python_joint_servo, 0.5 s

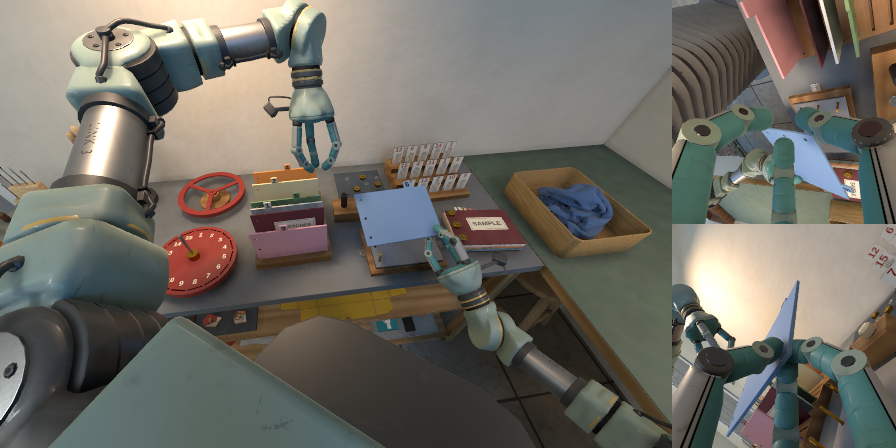R joints 41 30 -80 86 -110 -46 5, 555 10 149, 57 73 36, 19 31 -93, 0, tips 0 -8 146, 5 5 145, -5 6 146. L joints 109 47 -105 78 -99 121 34, 497 295 284, -27 -23 -94, 67 65 -35, 21, tips 0 19 146, 16 -9 146, -16 -9 146. Torso joints 351. Base. Head 28 48. Camera 96 37 623, 59 31 -75, 46 -89 0
right.servo_j([0.719, 0.523, -1.399, 1.494, -1.915, -0.808, 0.080])
right.gripper.move(0.000)
right.move_thumb(0.000, -0.008, 0.146)
right.move_index(0.005, 0.005, 0.145)
right.move_middle(-0.005, 0.006, 0.146)
left.servo_j([1.898, 0.815, -1.834, 1.368, -1.733, 2.112, 0.592])
left.gripper.move(0.021)
left.move_thumb(0.000, 0.019, 0.146)
left.move_index(0.016, -0.009, 0.146)
left.move_middle(-0.016, -0.009, 0.146)
torso.move(0.351)
base.move(0.000, 0.000, 0.000)
head.move(0.483, 0.844)

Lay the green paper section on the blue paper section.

right.servo_j([0.711, 0.599, -1.340, 1.554, -1.728, -0.407, -0.240])
right.gripper.move(0.036)
right.move_thumb(0.000, 0.020, 0.127)
right.move_index(-0.025, -0.014, 0.116)
right.move_middle(0.026, -0.015, 0.116)
left.servo_j([1.896, 1.030, -1.907, 1.654, -1.962, 1.826, 0.663])
left.move_thumb(0.000, 0.020, 0.146)
left.move_middle(-0.015, -0.009, 0.146)
head.move(0.481, 0.844)
